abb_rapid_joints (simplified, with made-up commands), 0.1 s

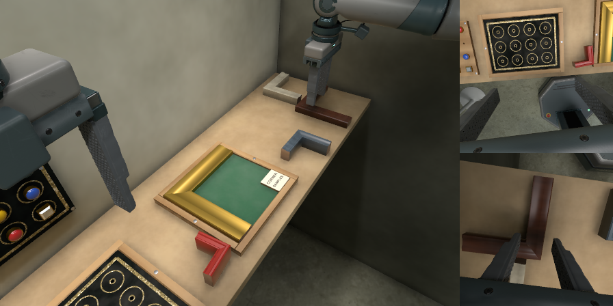R joints 23 43 -18 82 46 -95 13, 568 -497 65, 0 0 -100, 8 100 0, 53. L joints 80 45 -83 112 -96 93 -115, 563 229 301, 0 0 -100, 0 -100 0, 128. Torso joints 945. Base. Camera 342 271 553, 43 -61 -67, -84 -54 -5
T_ROB_R: MoveAbsJ [23.5,42.6,-18.4,82.5,46.0,-95.1,12.6], v10, fine, tool0;
T_ROB_R: g_MoveTo 53.2;
T_ROB_L: MoveAbsJ [80.1,45.5,-82.7,111.5,-96.4,92.6,-114.6], v10, fine, tool0;
T_ROB_L: g_MoveTo 128.0;
Set_torso [945.3];
Set_base [0.0,0.0,0.0];

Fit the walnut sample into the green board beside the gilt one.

T_ROB_R: MoveAbsJ [23.2,42.9,-18.3,82.3,46.1,-94.8,12.0], v40, fine, tool0;
Set_base [0.0,0.1,0.0];
